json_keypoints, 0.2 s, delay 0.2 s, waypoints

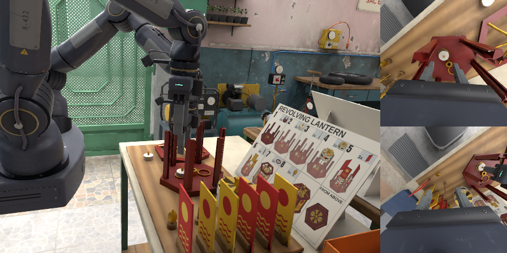R 397 -265 1036, 0 1 -100, 47 88 0, 59. L 479 -72 894, 0 -1 -100, 61 80 -1, 48. Base. Camera 181 -894 1251, 34 89 -31, 94 -34 7
{"right": {"points": [398.0, -265.7, 1155.6, 378.8, -300.0, 1035.5, 416.1, -230.2, 1035.7]}, "left": {"points": [479.2, -71.1, 1013.9, 499.4, -44.9, 893.7, 458.5, -98.7, 894.0]}, "base": [0.0, 0.0, 0.000]}

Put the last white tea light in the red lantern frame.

{"right": {"points": [431.6, -282.1, 1116.3, 411.5, -292.4, 996.4, 451.1, -271.3, 996.3]}, "left": {"points": [473.1, -55.6, 1109.0, 499.3, -30.7, 988.8, 445.5, -80.8, 989.1]}, "base": [0.2, 0.2, 0.000]}
